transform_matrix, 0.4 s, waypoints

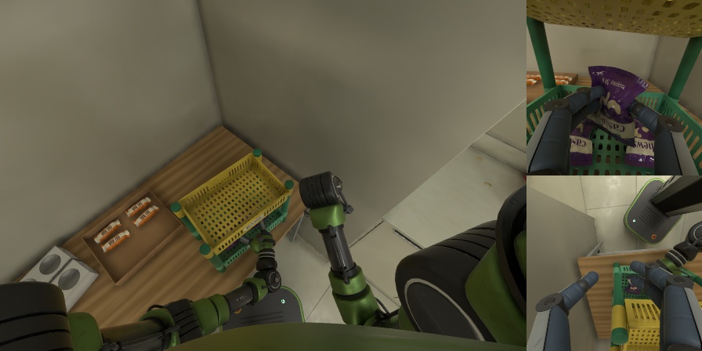R 366 -225 318, -1 0 -100, -64 77 0, 44, tips 0 -31 146, 12 30 146, -12 30 147. L 420 21 146, 85 53 -4, 53 -85 0, 27, tips 0 20 146, 12 -21 147, -12 -27 146. Base. Camera 99 -11 1021, 50 -7 -86, -14 -99 0
right matrix: -0.769 -0.639 -0.005 0.366 -0.639 0.769 -0.003 -0.225 0.006 0.001 -1.000 0.318; gripper: 0.044; thumb: 0.000 -0.031 0.146; index: 0.012 0.030 0.146; middle: -0.012 0.030 0.147
left matrix: 0.035 0.527 0.849 0.420 0.019 -0.850 0.527 0.021 0.999 -0.003 -0.040 0.146; gripper: 0.027; thumb: 0.000 0.020 0.146; index: 0.012 -0.021 0.147; middle: -0.012 -0.027 0.146
base: 0.000 0.000 0.000

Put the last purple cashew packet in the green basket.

right matrix: -0.769 -0.639 -0.004 0.365 -0.639 0.769 -0.003 -0.225 0.005 0.000 -1.000 0.318; thumb: 0.000 -0.032 0.146; index: 0.012 0.031 0.147
left matrix: 0.333 0.526 0.783 0.433 0.204 -0.850 0.485 0.030 0.921 -0.001 -0.390 0.107; gripper: 0.024; thumb: 0.000 0.018 0.145; index: 0.012 -0.019 0.146; middle: -0.012 -0.025 0.146
